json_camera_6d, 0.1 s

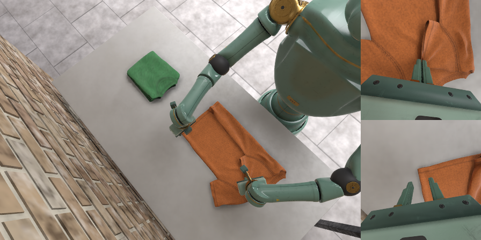R 15 47 1132, 5 30 95, 77 -62 15, 40. L 300 269 1094, 9 0 100, 97 -24 -8, 2. Base. Camera 1979, -6 -30 -95
{"right": {"position": [0.015, 0.047, 1.132], "rotation": [-0.637, -0.725, 0.263, 0.770, -0.620, 0.154], "gripper": 0.040}, "left": {"position": [0.300, 0.269, 1.094], "rotation": [-0.239, -0.971, 0.020, 0.967, -0.239, -0.083], "gripper": 0.002}, "base": [0.000, 0.000, 0.000]}

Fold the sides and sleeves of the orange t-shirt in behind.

{"right": {"position": [0.015, 0.047, 1.132], "rotation": [-0.637, -0.725, 0.263, 0.770, -0.620, 0.154], "gripper": 0.040}, "left": {"position": [0.300, 0.269, 1.094], "rotation": [-0.239, -0.971, 0.020, 0.967, -0.240, -0.083], "gripper": 0.000}, "base": [0.000, 0.000, 0.000]}
